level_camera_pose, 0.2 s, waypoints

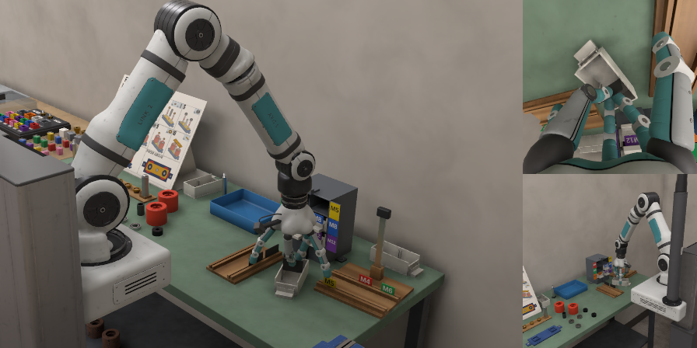R 109 790 1380, 4 100 4, 32 -5 95, 0, tips 0 -6 145, 90 -29 145, 6 6 147, -6 7 147, -90 -30 145. Base. Camera 852, 2 38 92, 100 -4 0
R527698595504600504532495595000t500500500i500500500m500500500r500500500l500500500 B500500500

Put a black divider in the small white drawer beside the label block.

R527700595504600504532495595000t500511493i501500500m490487490r510488490
